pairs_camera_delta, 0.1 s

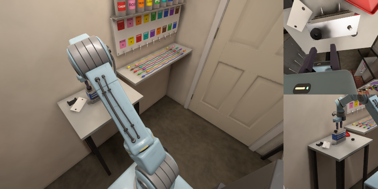R -280 -69 770, 0 72 69, 68 -51 53, 39. Base. Camera 635, 0 -72 -69

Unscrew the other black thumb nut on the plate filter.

position x=-14 y=-3 z=-7 rotation rx=+0.0 ry=+19.5 rz=+18.7 | base forward=+0 left=+0 turn_left=+0.0
